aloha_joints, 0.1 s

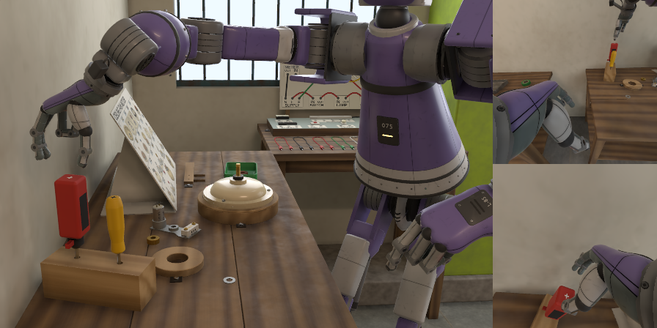R joints 117 26 -94 53 -128 89 -82, 696 -302 266, 13 -4 -99, 35 -93 8, 62, tips 15 8 124, 24 85 125, 6 85 125, -10 40 67. L joints 71 61 -44 86 106 -66 -9, 517 259 187, -25 -43 -87, -88 48 1, 48, tips 15 -4 124, 15 -89 125, 6 -43 74, -10 -40 66. Torso joints 457. Base. Camera 1156 466 509, -75 -60 -29, -63 78 1
[1.241, 1.069, -0.761, 1.499, 1.844, -1.151, -0.149, 0.49, 0.015, -0.004, 0.124, 0.015, -0.089, 0.125, 0.006, -0.043, 0.074, -0.010, -0.040, 0.066, 2.046, 0.458, -1.640, 0.920, -2.232, 1.558, -1.437, 0.65, 0.015, 0.008, 0.124, 0.024, 0.085, 0.125, 0.006, 0.085, 0.125, -0.010, 0.040, 0.067, 0.457, 0.000, 0.000, 0.000]

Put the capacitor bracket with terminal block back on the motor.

[1.241, 1.069, -0.761, 1.500, 1.844, -1.151, -0.149, 0.49, 0.015, -0.005, 0.124, 0.015, -0.089, 0.125, 0.006, -0.043, 0.074, -0.010, -0.040, 0.065, 2.050, 0.458, -1.639, 0.922, -2.231, 1.562, -1.440, 0.65, 0.015, 0.008, 0.124, 0.023, 0.086, 0.125, 0.006, 0.085, 0.125, -0.010, 0.040, 0.067, 0.457, 0.000, 0.000, 0.000]
